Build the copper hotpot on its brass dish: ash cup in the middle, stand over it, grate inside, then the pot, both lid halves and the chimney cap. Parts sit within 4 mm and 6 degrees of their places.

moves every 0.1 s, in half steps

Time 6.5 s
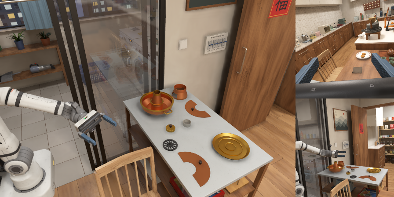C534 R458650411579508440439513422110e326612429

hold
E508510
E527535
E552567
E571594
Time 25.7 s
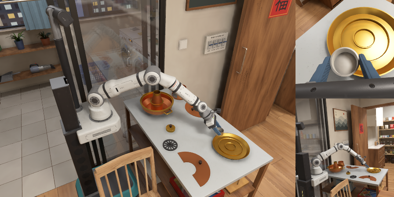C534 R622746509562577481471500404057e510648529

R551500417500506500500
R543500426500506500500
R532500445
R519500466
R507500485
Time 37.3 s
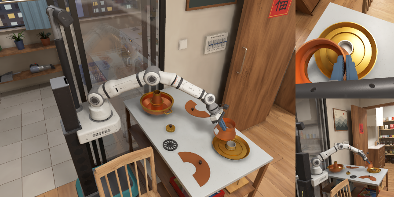C534 R623730496548580465442500418005e509647528

R519498405500512497500
R513498430500508497500
R508496457501506498500
R504496483
hold
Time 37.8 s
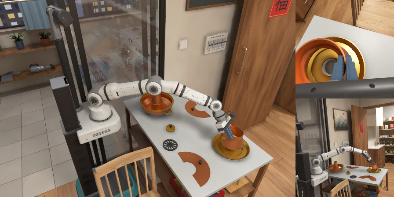C534 R627731480546580462436500423005e512658520

hold
hold
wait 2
R500508500
R501520498
R501534498
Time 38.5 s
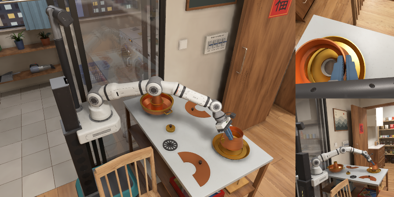C534 R627733480546580462436500423005e512659520

R503538500
R500536500
R502526501
R500518500
R500516500
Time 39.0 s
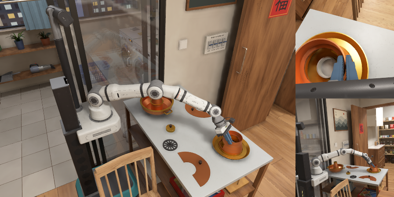C534 R627741480546580462436500423005e514665520

hold
hold
hold
R498500499500500500517
hold
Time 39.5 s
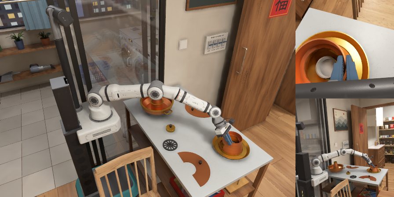C534 R627743479546580462436500423010e514666520

hold
R499502502
R499500502
R500486500
R497470500
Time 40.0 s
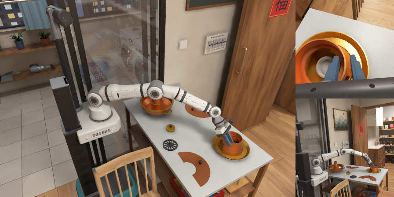C534 R627741479546580462436500423022e514665520

R489452504
R475442507500502500522
R449448514
R425466520500504500500
R405486524500508500500
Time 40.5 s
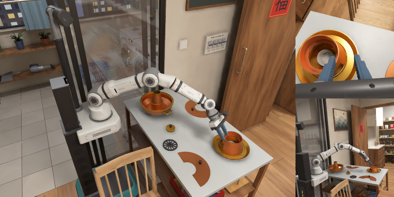C534 R615730483546580461434500425043e507645522

R396504526500512500500
R390514526500512500500
R389518528502514501500
R389520528500514503500
R387522526500514503500
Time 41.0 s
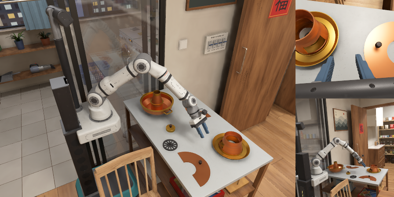C534 R589733489542580456427500432044e495624527

R386520528500512500500
R386518528500512500500
R387520529499514502500
R389522528500514503500
R389520528502514501500
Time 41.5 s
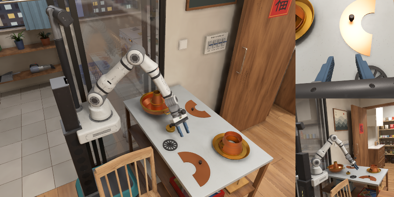C534 R556738497536580451419500441044e486613532

R389518528500514500500
R396518526500512500500
R408516524500510500500
R430512516499508502500
R455508512500506503500
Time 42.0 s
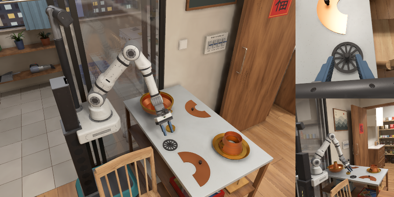C534 R533742503531579448414500449044e480608536

R479506506
hold
R498500499500500500500
hold
hold
R505508494
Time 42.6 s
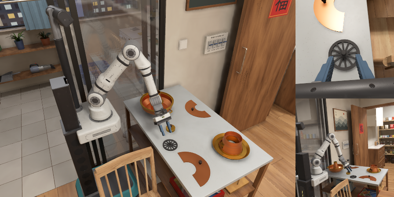C534 R531742504531580448414500449044e480608536

R509520489
R516536482
R520546477500500500490
R518550476
R514546481
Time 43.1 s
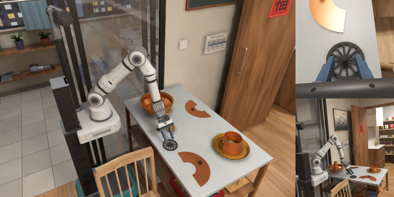C534 R535753498530580448414500449038e488616533

R507538485
R505528491
R501514496
hold
hold
hold
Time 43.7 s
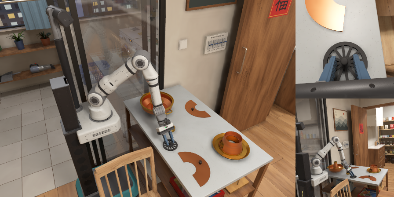C534 R536758497530580448414500449034e493621531

R500500500500500500466
hold
hold
hold
hold
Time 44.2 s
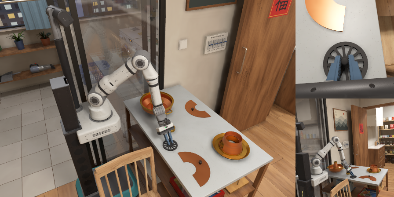C534 R536758497531580448414500449015e493621531

hold
R500498500
R500488500
R500470500
R503444500
R508420499
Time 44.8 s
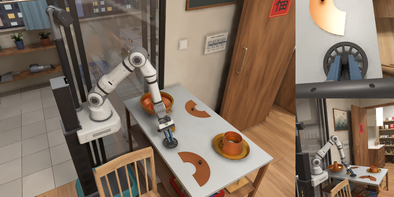C534 R537750497530580448414500449015e489616531

R530408499500496500500
R552410498500490500500
R578428496500486500500
R596448496498484499500
R606468497498484499500
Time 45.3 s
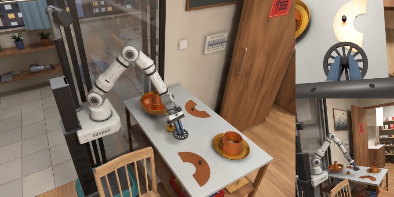C534 R555731496536580451419500441015e480608532

R609480496500482500500
R612488496500480500500
R612492496498480499500
R610496498498480499500
R610494498498480499500
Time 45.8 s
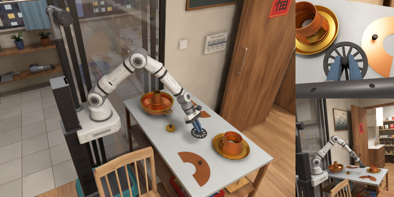C534 R584730495543580458431500428015e490618530

R610494498498480499500
R612494499500482500500
R612496499500482500500
R609494499498480499500
R601494500498480499500
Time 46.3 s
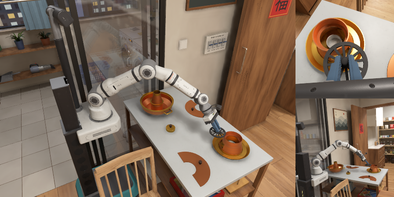C534 R614728495549580466444500417015e502634528

R588494499500484497500
R564498500501488498500
R540498500500492500500
R518496500
hold
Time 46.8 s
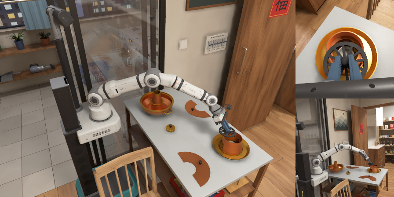C534 R626728496552580470451500413015e509648526

hold
hold
hold
R508500494
R519502487
R534504479
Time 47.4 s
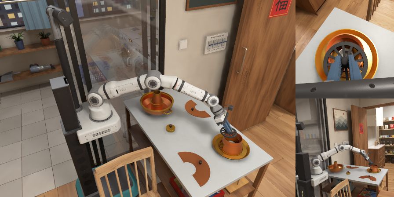C534 R629729494552580470450500413015e510651526

R542504476
R534514479
R519524487
R508528494
R503528497
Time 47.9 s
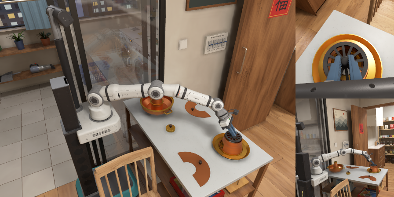C534 R635734490552580470450500413015e515667523

R500530500
R500528500
R499526502
R500520500
R500510500
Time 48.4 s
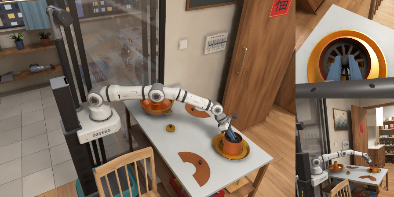C534 R635741490552580470451500413015e516672523

hold
hold
hold
R497502500500500500515
hold
hold
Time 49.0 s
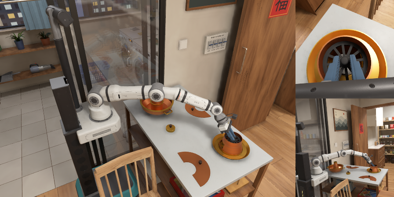C534 R635742490552580470450500413021e515671523

hold
R501496498
R500484500
R497472500
R485456505
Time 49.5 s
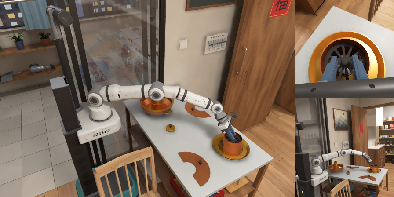C534 R635738490552580470451500413030e515670523

R470448511500500500540
R454448526500498500540
R439456543500496500540
R431466562500494500540
R426476573500494500539
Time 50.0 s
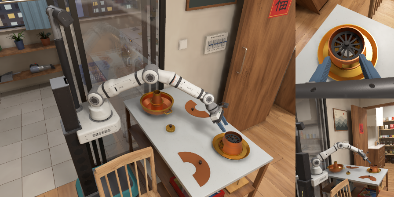C534 R622727499554579472453500412058e507642528

R425482581500494500500
R425484583500492500500
R422484584500492500500
R422484584500492500500
R422484584500492500500
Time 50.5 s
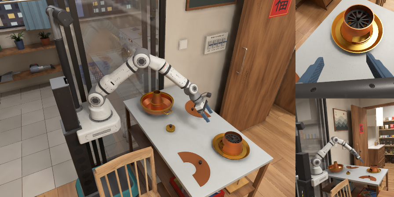C534 R600722523557579476460501408088e494621538

R425486583500492500500
R424486582500494500500
R424486582500494500500
R422484581500494500500
R422486581500492500500
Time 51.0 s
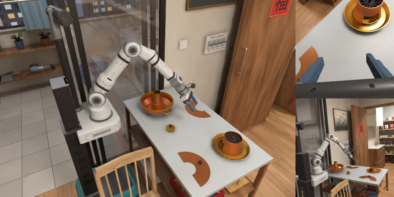C534 R580717544559578479466501406088e480608547

R422486581500492500500
R421486579500494500500
R419486578500494500500
R419486578500494500500
R419486575500494500500
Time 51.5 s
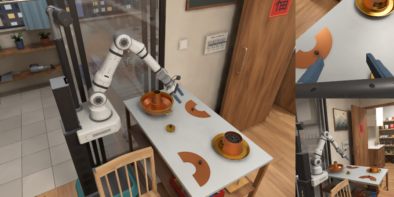C534 R561714563561577482471500404088e465600555

R417486574500494500500
R413486573500494500500
R410486570500494500500
R410488567500492500500
R410488565500492500500
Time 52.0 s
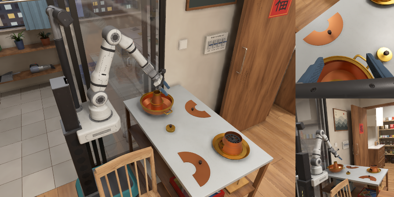C534 R536710584563577486478500403088e450594560

R407488562500494500500
R405486558500494500500
R409486550500494500500
R418488543
R440492530502496501500
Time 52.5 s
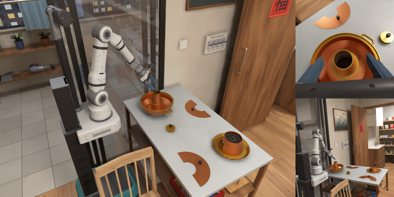C534 R512706597564576488482500402088e436590560

R463496518
R485498508
R495500503
hold
R500500500
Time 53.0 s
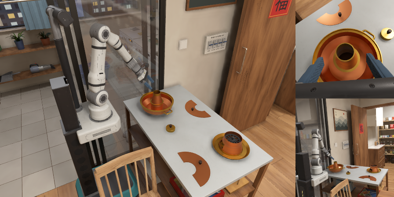C534 R509706599564576489483500401088e433589559

R503502500
R507510498
R515520497
R525538495
R535552493499500502490
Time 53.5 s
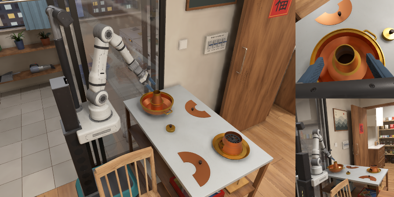C534 R513712598563577489483500401088e437591562

R534554495
R527548497
R517538496
R511528496
R507514498
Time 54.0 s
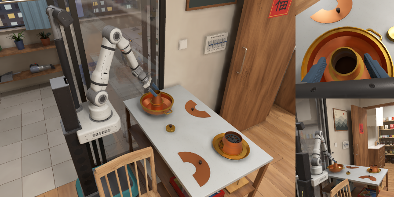C534 R519722597563577489483500401078e448596570

R503504500
hold
hold
R499500502500500500460
R497500500500500500460
R498500499500500500460
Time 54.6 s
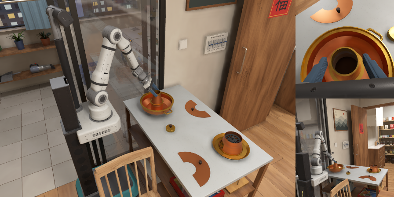C534 R519722597563577489483500401069e449596571

R500500500500500500460
R500500500500500500460
R501500498500500500490
R501498498500500500490
R501490498500500500490
R501476498
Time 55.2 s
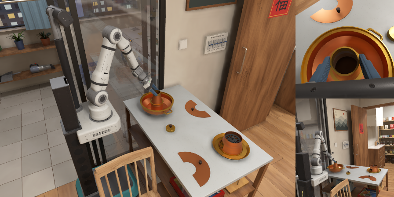C534 R519722597563577489483500401058e448596571

R503454497
R504432495501500496500
R520422483
R543430469501504496500
R567448450500506497500
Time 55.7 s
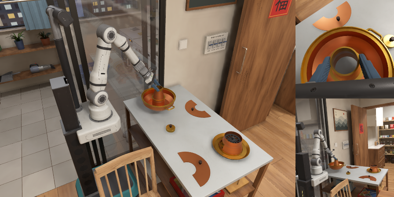C534 R524709593562577489482500402058e442592561

R579464439500508497500
R586470431500508497500
R584472427500508497500
R583474429500508497500
R581472428500508497500
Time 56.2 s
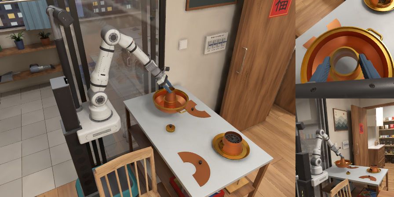C534 R546703576562577485476500403058e449593556

R580472426498508499500
R580472423498508499500
R581472425500506497500
R581472425500506497500
R577470424500508497500
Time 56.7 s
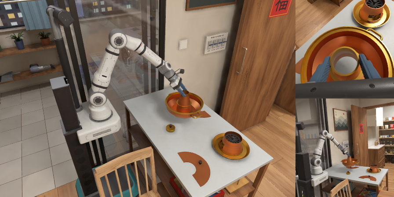C534 R568699556561577481470500405058e460596550

R575470422500508497500
R577470424500508497500
R578470422500508497500
R577470424500508497500
R575470422500506497500
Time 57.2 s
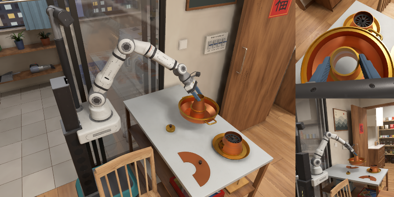C534 R589694535559577476463500407058e473603544

R575468422500506497500
R577468421498508496500
R577468421498508496500
R575470422500508497500
R575468422500508497500
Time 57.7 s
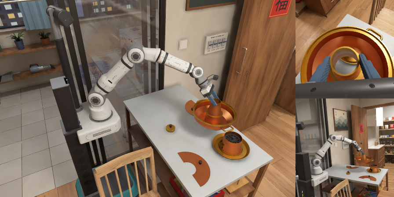C534 R609689514556578473457500410058e487615536

R574468421498508496500
R571474427497506495500
R565484432500506494500
R550502448500504494500
R533518465498504496500
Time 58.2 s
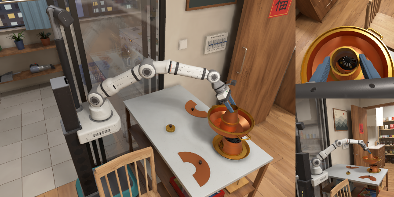C534 R627689496555578470451500413058e503635528

R516520482
R504510495
R499498502
hold
hold
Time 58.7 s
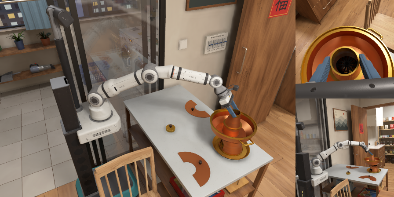C534 R630694493555577468450500413058e506640526

hold
hold
R495486503
R493484502
R493484502498500496500
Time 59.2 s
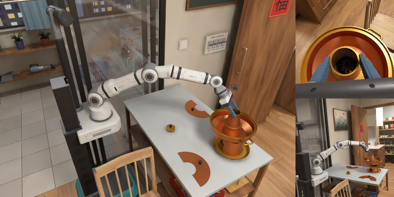C534 R630693494555577468450500413058e505640527

hold
hold
R496488502500500500500
R497488500
R503488497
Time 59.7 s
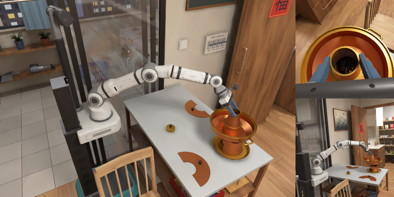C534 R630693493555577468450500413058e505639527

R509492492
R516500488
R520506486
R514512491
R504512498
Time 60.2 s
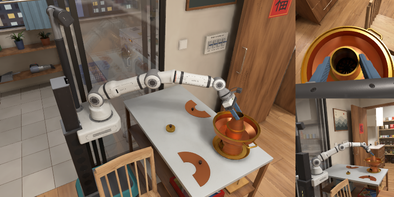C534 R635697491556577468450500413058e509649525

R496510502
R493508502
R496508502
R496508502
R496502502
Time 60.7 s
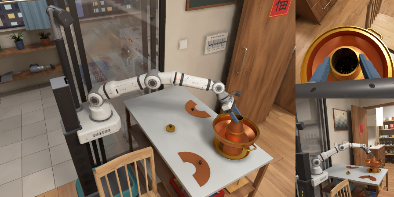C534 R635702491556577468450500413058e510649525

hold
R494490500
hold
R497496500500500500516
hold
hold
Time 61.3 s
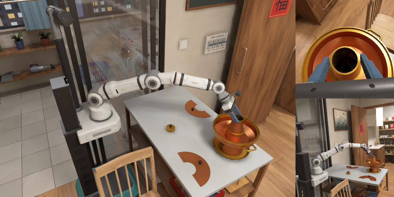C534 R635701491556576468450500413068e510650525

hold
R500506500
R497494500
R497478500
R490460502
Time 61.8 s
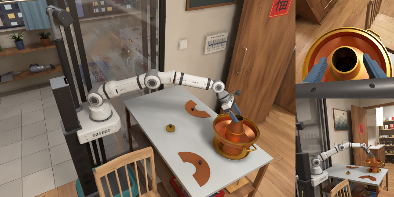C534 R634701491556576468450500413074e510649525

R477450502500500500472
R454458498500506500500
R436480492500512500500
R422512483498520499500
R414534473498524499500
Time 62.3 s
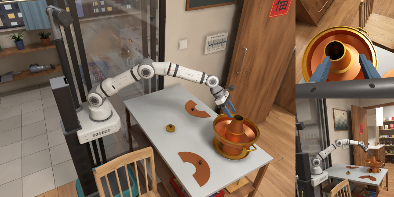C534 R624692490554576465445500416059e500631526

R411550468498528499500
R410556467498530499500
R410558467497530500500
R408556468498530499500
R407554470498530499500
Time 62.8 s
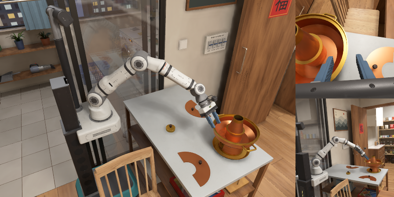C534 R598707481544574449424500435046e491620526

R406554474498528499500
R406556474498528499500
R409558474498530499500
R420566473498528499500
R437576472498526499500
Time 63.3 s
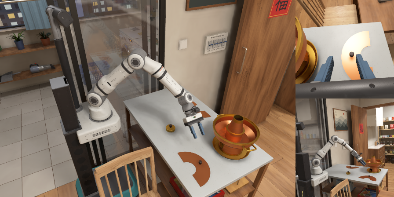C534 R574722474531572438410500456046e488617525

R470580471497520500500
R502574473499512502500
R517556480500506500500
R516534488
R510514495
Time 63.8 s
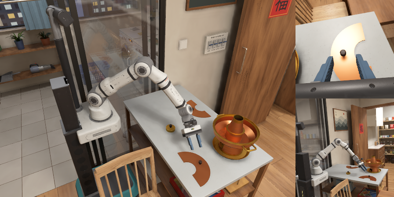C534 R572739468524572435406500465046e497628521

hold
hold
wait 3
R501502498
R503504500
hold
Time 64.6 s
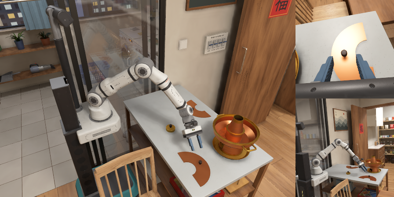C534 R573740468524572435406500465046e497629521

R500500500
hold
hold
R504510493
R509524484
R513544469
